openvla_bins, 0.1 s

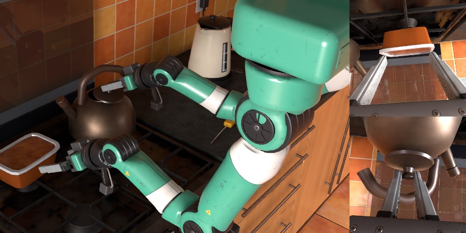R -184 -86 1540, -69 12 71, -64 36 -68, 21. L -284 108 1328, -70 15 70, -62 37 -69, 80. Base. Camera 920, 7 -85 -52

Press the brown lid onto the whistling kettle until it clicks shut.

123 126 131 125 131 122 0 128 128 128 128 128 128 255 128 128 128
